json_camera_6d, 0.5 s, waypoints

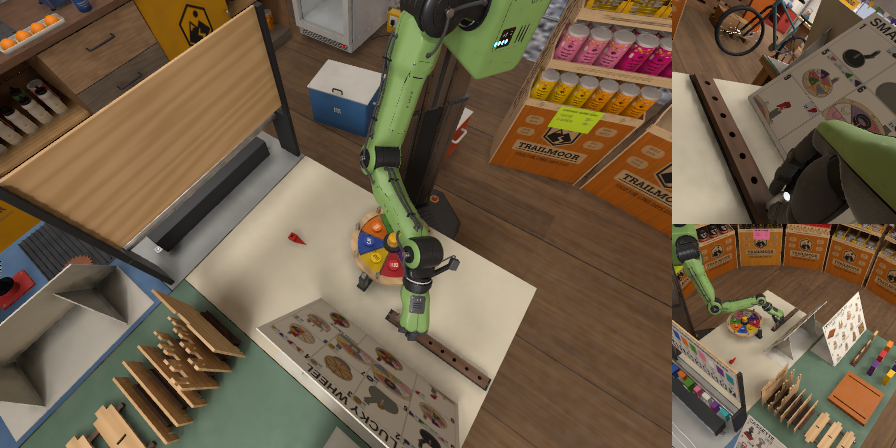R 189 256 762, -4 53 85, -8 84 -53, 7, tips 15 34 124, 24 55 125, 7 56 126, -10 40 63. Base. Camera 849, -6 -46 -89
{"arm": {"position": [0.189, 0.256, 0.762], "rotation": [0.996, 0.084, -0.012, -0.077, 0.842, -0.535], "gripper": 0.007, "thumb": [0.015, 0.034, 0.124], "index": [0.024, 0.055, 0.125], "middle": [0.007, 0.056, 0.126], "ring": [-0.010, 0.040, 0.063]}, "base": [0.000, 0.000, 0.000]}

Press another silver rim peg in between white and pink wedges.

{"arm": {"position": [0.209, 0.170, 0.754], "rotation": [0.999, 0.028, 0.023, -0.011, 0.835, -0.550], "gripper": 0.000, "thumb": [0.015, 0.044, 0.122], "index": [0.023, 0.050, 0.124], "middle": [0.006, 0.049, 0.124], "ring": [-0.010, 0.040, 0.059]}, "base": [0.000, 0.000, 0.000]}
